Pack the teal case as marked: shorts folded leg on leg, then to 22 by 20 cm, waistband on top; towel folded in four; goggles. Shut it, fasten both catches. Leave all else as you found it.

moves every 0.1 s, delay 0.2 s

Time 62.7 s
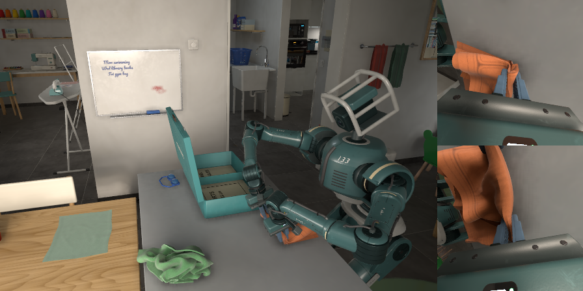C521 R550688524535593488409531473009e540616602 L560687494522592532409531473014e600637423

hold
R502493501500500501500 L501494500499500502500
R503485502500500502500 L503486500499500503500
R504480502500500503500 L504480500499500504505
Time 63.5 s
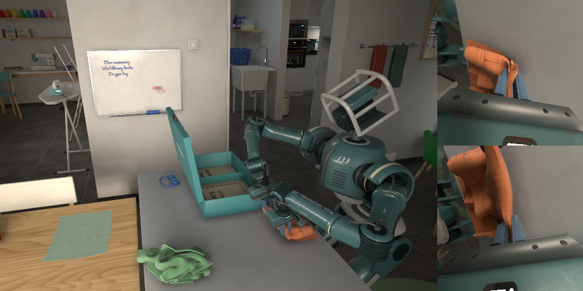C521 R552678525530595487407525472009e542609605 L562677494517594530407525473013e602632421

R504466501498500506500 L503465501499500506505e503482499
R503463501498500507500 L503462501498500506500
R502462501498500507500 L502461500498500506500
R500460500499500506500 L500460500498500506500
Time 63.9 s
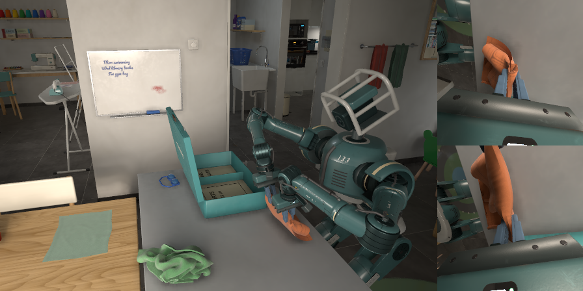C521 R553665525523596485406518472009e545602607 L563665494509595528406518472013e603626420

R498461499499500505500 L498461500498500506500
R496463499499500505500 L496462499499500505500
R495465499499500504500 L495464499499500504500
R494467498499500504500 L494467499499500504500
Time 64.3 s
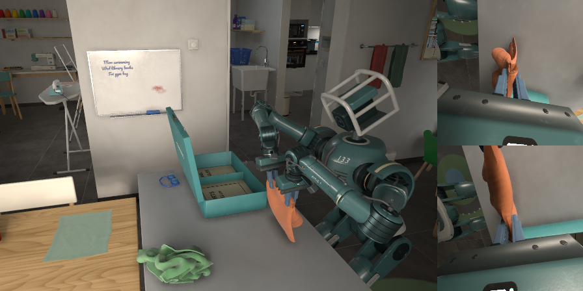C521 R553648525514597483404509472009e549594609 L563648494501597525404509472013e603618421

R494470498499500503500e508487499 L493470498499500504500e498483506
R494473498499500503500e508488498 L493473498499500503500e499484506
R493476498e506490497 L493476498499500502500
R493478498500500502500 L493478499499500502500
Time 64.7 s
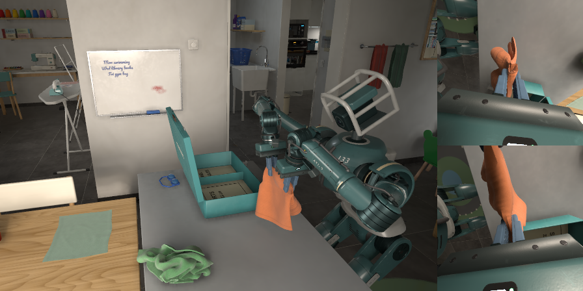C521 R550635524509598481404503472009e552588609 L560634494496597524404503472013e602612424

R494481499500500502500 L494481499
R496489499 L497488499500500501500
hold
hold
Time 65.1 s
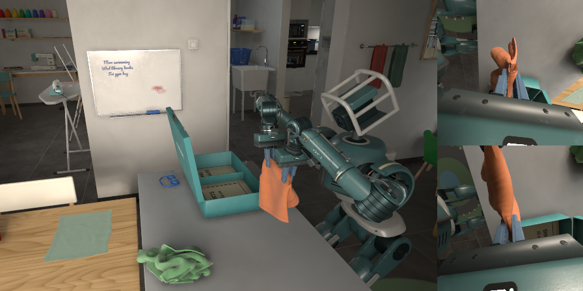C521 R548626524506598480404500472009e554585608 L558625493494597523404501471013e601606426

R500500500
hold
hold
hold
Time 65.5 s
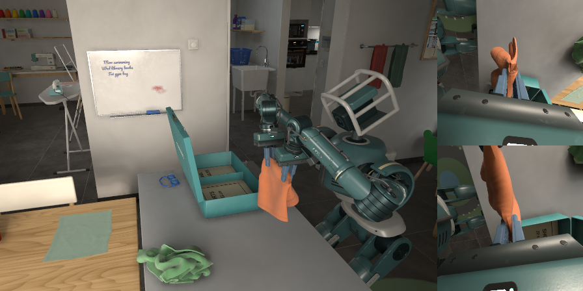C521 R548626524506598480404500472009e555584607 L558625493494597523404501471013e601606427

hold
hold
hold
hold
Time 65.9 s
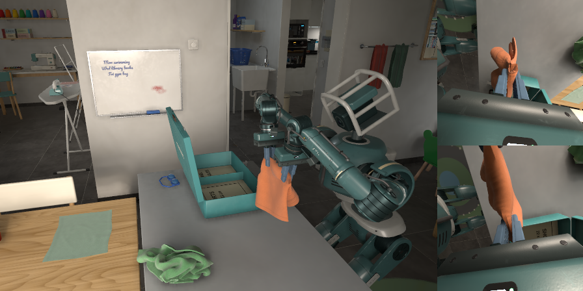C521 R548626524506598480404500472009e555584607 L558625493494597523404501471013e601606426

hold
hold
hold
hold
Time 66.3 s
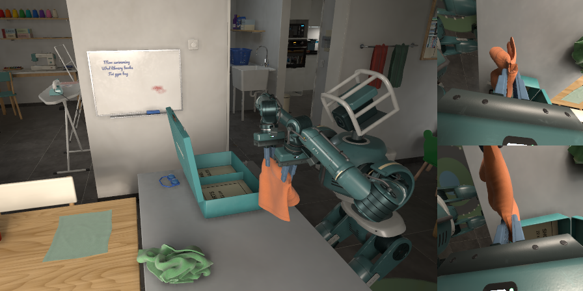C521 R548626524506598480404500472009e555584607 L558625493494597523404501471013e601606426

hold
hold
hold
hold
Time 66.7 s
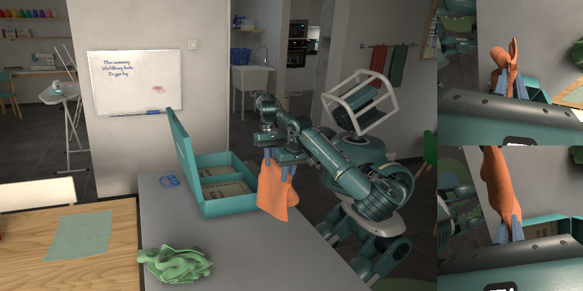C521 R548626524506598480404500472009e555584607 L558625493494597523404501471013e601606426

hold
hold
hold
hold
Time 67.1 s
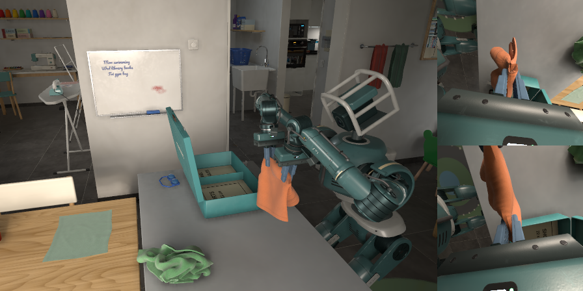C521 R548626524506598480404500472009e555584607 L558625493494597523404501471013e601606426

hold
hold
hold
hold
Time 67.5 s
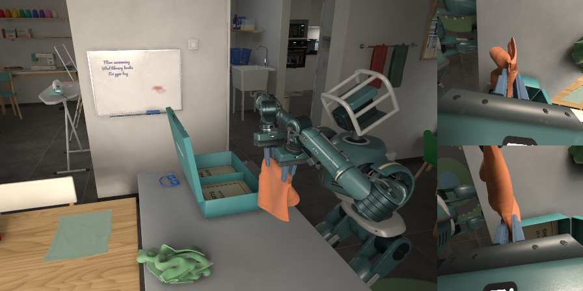C521 R548626524506598480404500472009e555584607 L558625493494597523404501471013e601606426

hold
hold
hold
hold
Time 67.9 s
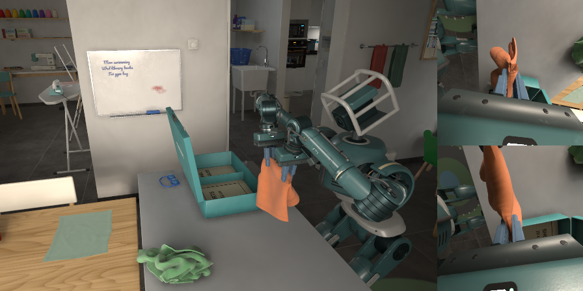C521 R548626524506598480404500472009e555584607 L558625493494597523404501471013e601606426

hold
hold
hold
hold
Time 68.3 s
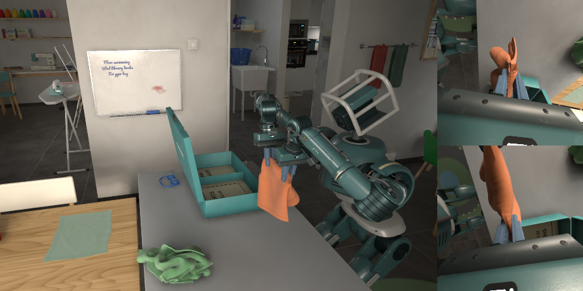C521 R548626524506598480404500472009e555584607 L558625493494597523404501471013e601606426

hold
hold
hold
hold
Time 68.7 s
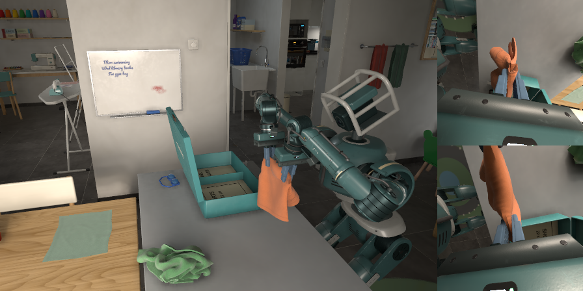C521 R548626524506598480404500472009e555584607 L558625493494597523404501471013e601606426

hold
hold
hold
hold
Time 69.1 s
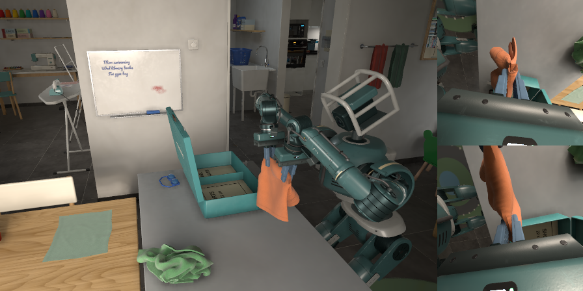C521 R548626524506598480404500472009e555584607 L558625493494597523404501471013e601606426

hold
hold
hold
hold
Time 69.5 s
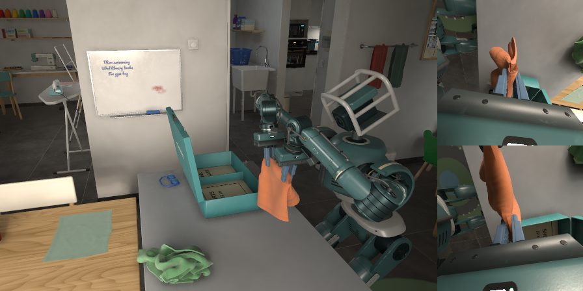C521 R548626524506598480404500472009e555584607 L558625493494597523404501471013e601606426

hold
R497493502 L497493502
R495485504 L494485504
R493481505 L493481505
R494483504 L494483504
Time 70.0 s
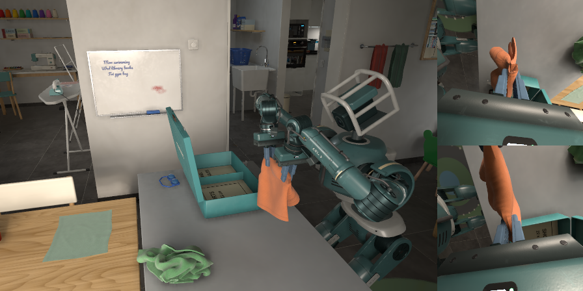C521 R547625524506598481404500472009e555584607 L557624493494597523404501471013e600606427

R496490502 L496490502500500501500
hold
hold
hold
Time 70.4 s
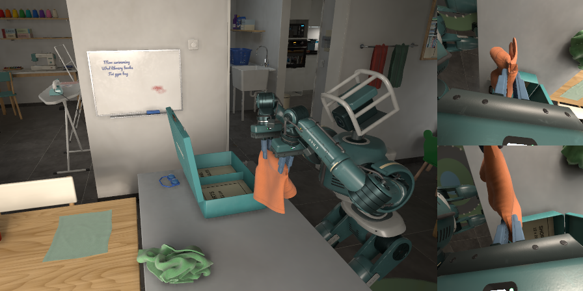C521 R545618526506598480404500472009e556583607 L555618495493597523404500472013e598602431

hold
hold
B500499500
B500496500
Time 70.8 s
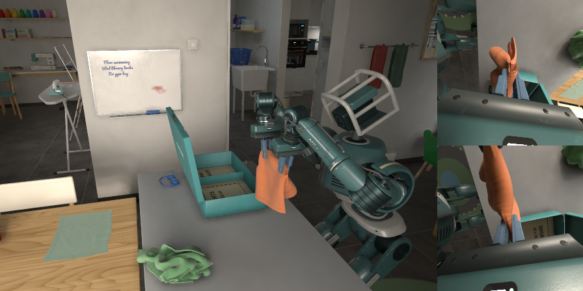C521 R545618526506598480404500472009e556583607 L555618495493597523404500472013e598602431

B500491500
R500499501 B500486500
L499499501 B500482500
B500478500
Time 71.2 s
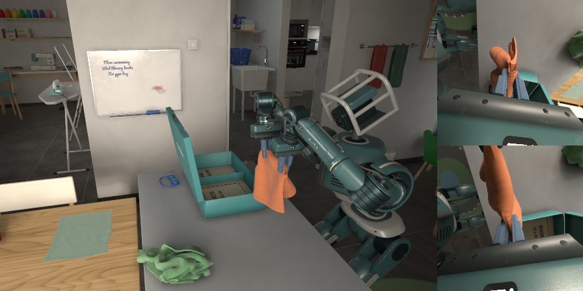C521 R544618527506598481404500472009e555583609 L554618496493597523404500471013e597602432

B500474500
B500470500
B500467500
B501465500
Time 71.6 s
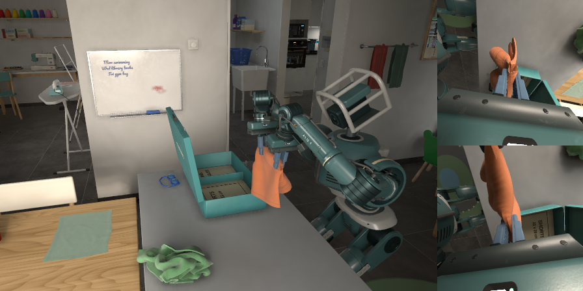C521 R542618536506598481404500472009e553583618 L552618505493597523404500471013e595602441

B501464500
B500463500
B500462500
B500461501
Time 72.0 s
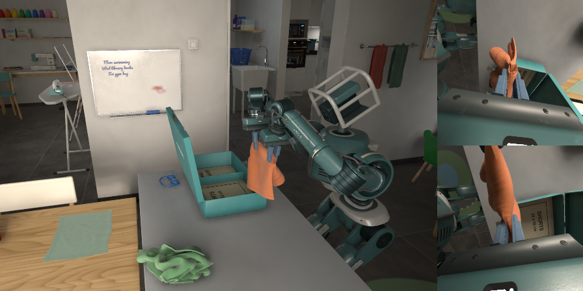C521 R537618552506598481404500472009e548583636 L547618521493597523404500471013e590602459

L500500500 B501462501
B500463500
B500465500
B500467500
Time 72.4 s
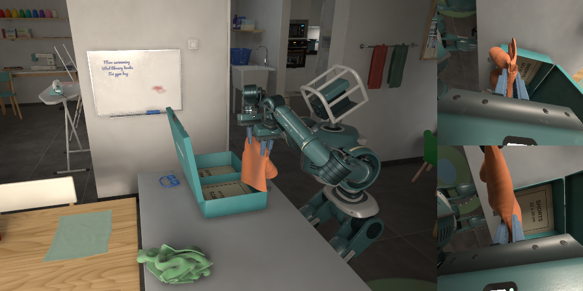C521 R533618568506598480404500472009e544583651 L543618537493597523404500471013e586602475

B501469500
B500472500
B500476500
B500481500
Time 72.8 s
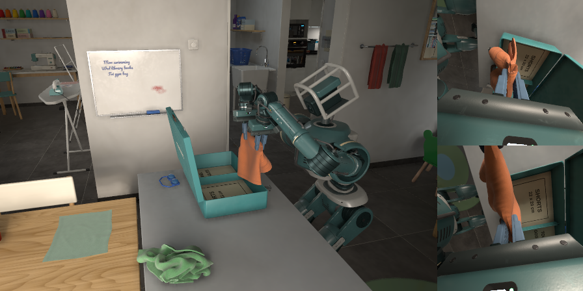C521 R530618579506598480404500472009e541583661 L540618549493597523404500471013e583602485

B500485500
B500489500
B500493500
hold
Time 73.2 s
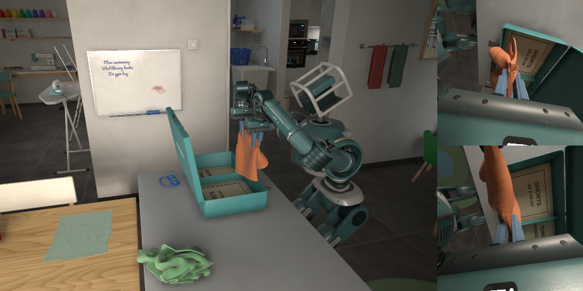C521 R528618588506598480404500472009e539583670 L538618557493597523404500471013e581602493

hold
hold
hold
hold
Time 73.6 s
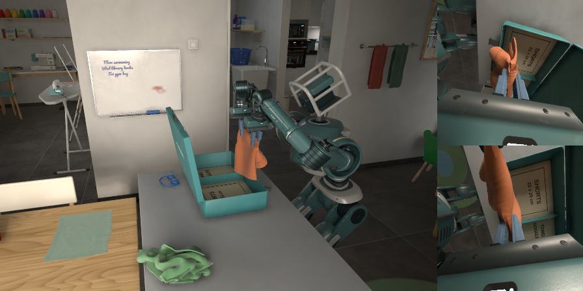C521 R527618589506598480404500472009e538583671 L537618559493597523404500471013e581602495

hold
hold
hold
hold
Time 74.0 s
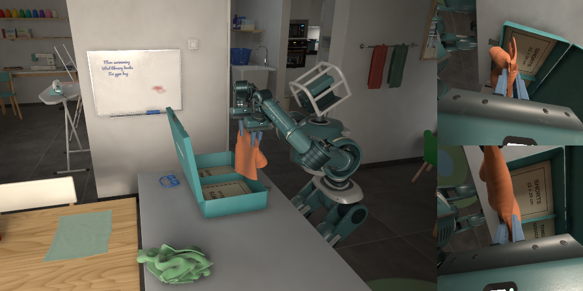C521 R527618590506598480404500472009e538583671 L537618559493597523404500471013e581602495

hold
hold
hold
hold
hold
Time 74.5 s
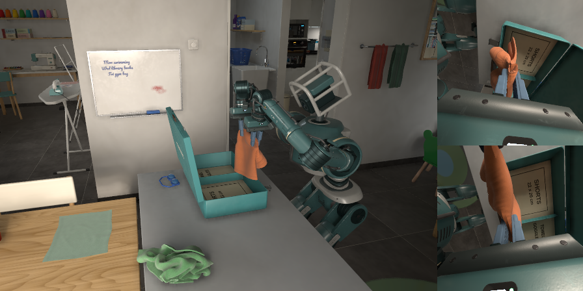C521 R527618590506598481404500472009e538583671 L537618559493597523404500471013e581602495

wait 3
R504505503 L504505502
R508510505 L508510505
R509513506 L509513506
R508514506 L508513505
R508515505500499500500 L508515504
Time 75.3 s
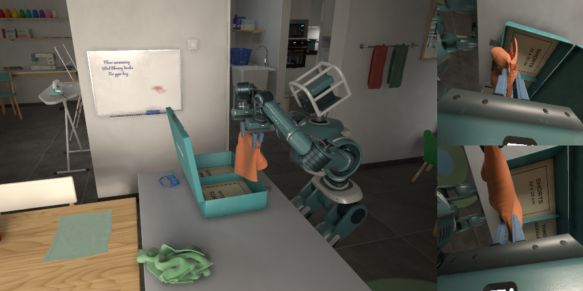C521 R530622591506598480404500472009e538584674 L540621560493597523404500471013e581604493

R507516504 L507516504
R505518503 L505518503
R504520502 L504520502
R503522502 L503522501
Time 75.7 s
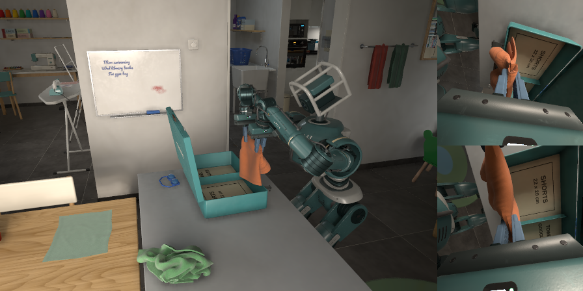C521 R533628593506598480404500471009e537586676 L543627562493597523404500471013e582606492

R502524501 L502523500
R499524500e497506502 L499524499
R495523499 L496524498e502509496
R489521497 L489522497
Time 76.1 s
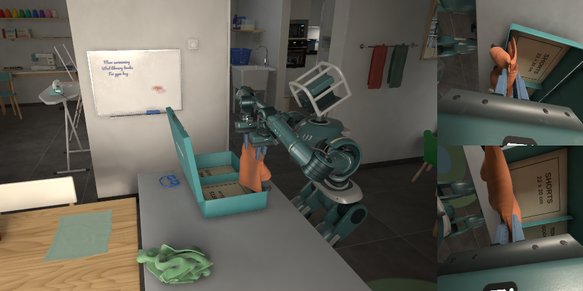C521 R534639593506598480404500471009e535590678 L543638562493597523404500471013e583612489

R483520495 L482520495
R479519494 L479519494
R479518494 L480518494
R480516494 L480516494
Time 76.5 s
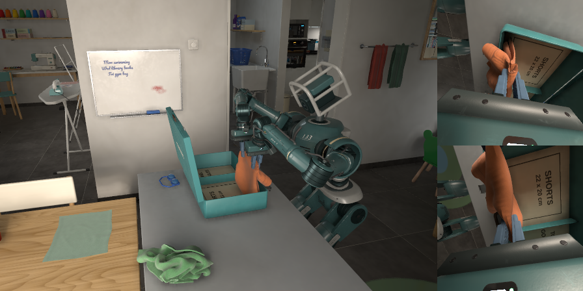C521 R528646592506598481404500471009e533592677 L538646561493597524404500472013e582615489

R479515494 L479515493
R479514494 L480515494
R481514494 L481514494
R483513495499500500500 L482514494
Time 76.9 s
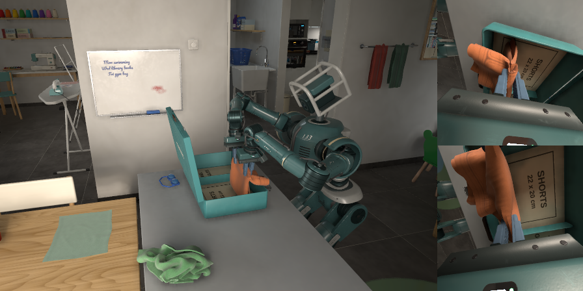C521 R520654589506598481404500471009e530597674 L530653558493597524404500472013e580619490

R483513495 L484513495
R485513496 L485513496499499500500
R486512496 L486513496e496503503
R488512497 L488512496e498501502
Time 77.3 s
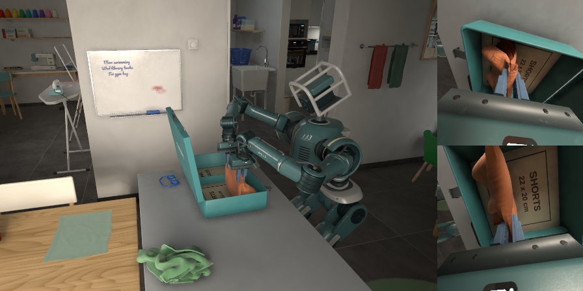C521 R512659587506598480404500471009e528601671 L522659556493597524404500471013e578623491

R488512497e498504494 L489511496
R489512497e498504494 L489511497
R490510497 L490510497
R495507498 L495508498
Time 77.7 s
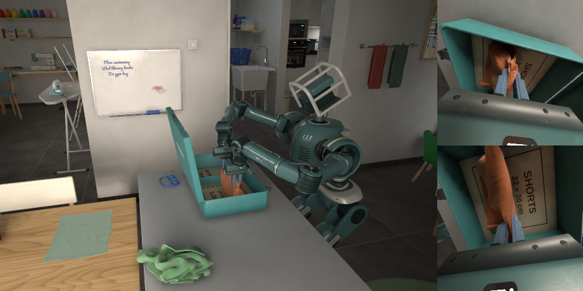C521 R507665586506598480404500471009e526605668 L517664554493597523404501471013e576624492

hold
L500500500
hold
hold
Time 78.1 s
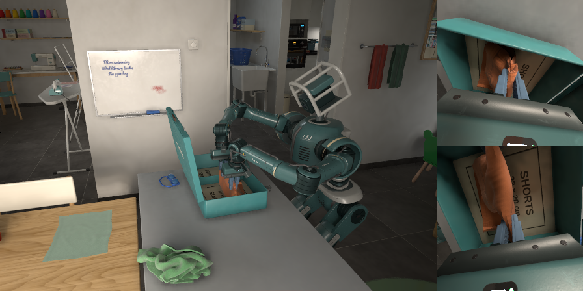C521 R505667585506598480404500471009e526606666 L515667554493597523404500471013e575625493

hold
R497503500 L498502499
R494506499 L495506498
R491510498 L491510498
R489512498 L489512498
R487515497500500499500 L487515497500500499500
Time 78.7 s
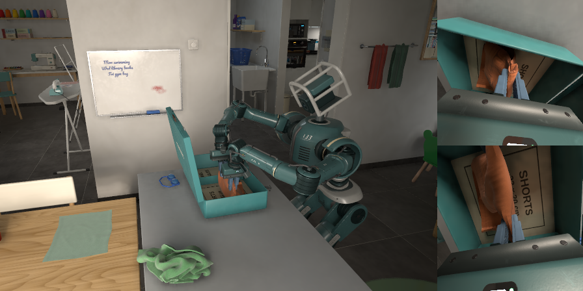C521 R504668585506598480404500471009e525607666 L514668554493597523404500471013e575626493

R486517497 L486518497
R485519497501500499500 L485519497501500499500
R486519497501500499500 L486519497501500499500
R487517497501500498500 L488518497
